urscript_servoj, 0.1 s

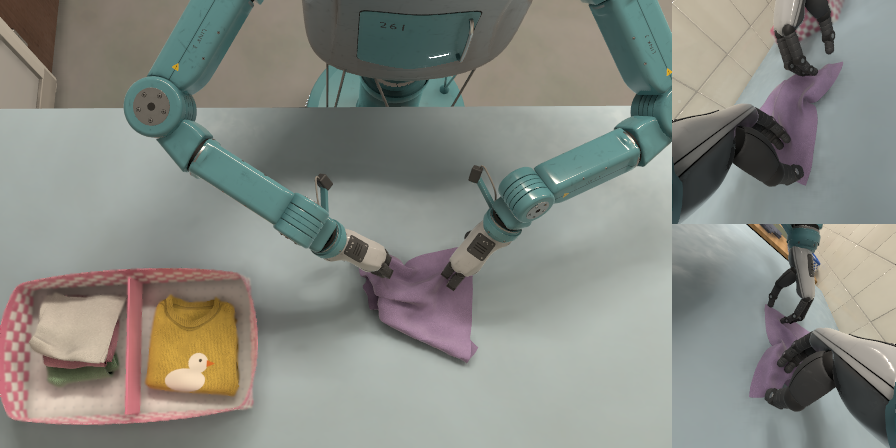R joints 78 39 -84 97 80 -48 -11, 512 -86 819, -2 1 -100, 40 92 0, 38, tips 15 21 124, 21 73 125, 4 73 125. L joints 66 39 -74 107 44 -59 35, 513 92 802, -2 -1 -100, -81 58 1, 38, tips 15 -20 125, 21 -73 125, 4 -73 125. Torso joints 244. Base. Camera 741 -132 2042, -23 0 -97, -1 100 0
servoj([1.3665, 0.6865, -1.4631, 1.7005, 1.4007, -0.8374, -0.2002]) # right
rq_move(155) # right
set_thumb([0.015, 0.021, 0.124]) # right
set_index([0.021, 0.073, 0.125]) # right
set_middle([0.004, 0.073, 0.125]) # right
servoj([1.1526, 0.6748, -1.2991, 1.8721, 0.7673, -1.0337, 0.6025]) # left
rq_move(153) # left
set_thumb([0.015, -0.020, 0.125]) # left
set_index([0.021, -0.073, 0.125]) # left
set_middle([0.004, -0.073, 0.125]) # left
set_torso([0.244])
set_base([0.000, 0.000, 0.0000])

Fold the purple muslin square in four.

servoj([1.3651, 0.6906, -1.4644, 1.7113, 1.3822, -0.8328, -0.1784]) # right
rq_move(160) # right
set_thumb([0.015, 0.024, 0.124]) # right
set_index([0.021, 0.072, 0.125]) # right
servoj([1.1532, 0.6754, -1.2994, 1.8712, 0.7706, -1.0309, 0.5971]) # left
rq_move(159) # left
set_thumb([0.015, -0.023, 0.124]) # left
set_middle([0.004, -0.072, 0.125]) # left
